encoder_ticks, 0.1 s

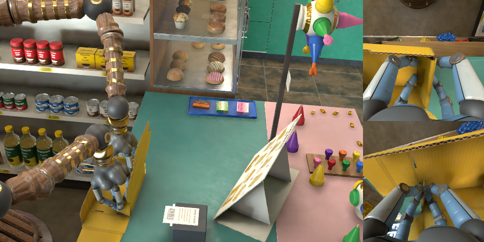R joints 46 71 -104 110 55 -83 41, 653 -178 40, 20 -7 -98, 88 46 14, 1, tips 0 -10 177, 11 3 178, 0 11 177, -10 -1 177. L joints 16 97 -127 98 93 -52 29, 632 25 31, 0 0 -100, -66 75 0, 56, tips 0 40 179, 32 0 177, 0 -35 177, -35 1 177. Torso joints 338. Base. Camera 868 -1266 1140, -1 83 -56, 100 3 3
2575,2855,861,3296,2668,1100,2520,1,0,-10,177,11,3,178,0,11,177,-10,-1,177,2235,3154,598,3158,3110,1454,2373,56,0,40,179,32,0,177,0,-35,177,-35,1,177,338,0,0,2048

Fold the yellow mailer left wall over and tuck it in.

2571,2850,861,3281,2683,1104,2508,0,1,13,161,-25,1,151,0,-22,152,23,0,152,2233,3152,598,3157,3108,1455,2376,43,0,32,176,28,0,175,-1,-31,176,-29,-1,175,337,0,0,2048
